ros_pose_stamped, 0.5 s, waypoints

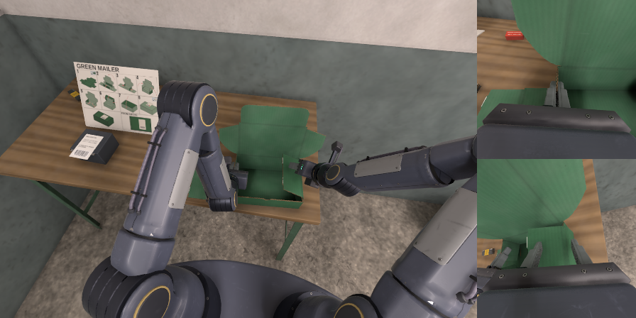R 519 -119 911, 59 34 -74, 6 -92 -38, 58. L 524 110 861, 87 1 -50, 1 -100 0, 2. Base. Head 10 54. Camera 45 12 1582, 58 10 -81, 17 -98 0
right_pose: {position: {x: 0.5191, y: -0.1190, z: 0.9110}, orientation: {x: -0.931, y: 0.035, z: -0.307, w: 0.195}}
right_gripper: {position: 0.0579}
left_pose: {position: {x: 0.5241, y: 0.1103, z: 0.8610}, orientation: {x: -0.865, y: -0.004, z: -0.501, w: 0.004}}
left_gripper: {position: 0.0023}
base: {forward: 0.0000, left: 0.0000, turn_left: 0.000}
head: {pan: 0.175, tilt: 0.944}

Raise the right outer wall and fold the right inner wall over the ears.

right_pose: {position: {x: 0.5283, y: -0.1098, z: 0.8534}, orientation: {x: -0.967, y: -0.020, z: -0.250, w: 0.038}}
right_gripper: {position: 0.0409}
left_pose: {position: {x: 0.5240, y: 0.1082, z: 0.8565}, orientation: {x: -0.867, y: -0.002, z: -0.499, w: 0.002}}
left_gripper: {position: 0.0000}
base: {forward: 0.0000, left: -0.0001, turn_left: 0.000}
